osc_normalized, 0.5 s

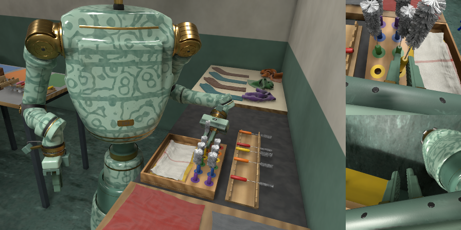R 247 -237 46, 13 -1 -99, -99 9 -13, 15. L 183 308 103, 57 -58 -59, -72 -70 -1, 13. Base. Camera 987 -77 646, -86 26 -43, 27 96 5

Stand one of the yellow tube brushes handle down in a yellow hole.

[0.000, 0.000, 0.000, 0.000, 0.000, 0.000, 0.73, 0.002, 0.000, -0.096, 0.004, 0.012, -0.001, 0.83, 0.000, 0.000, 0.000]
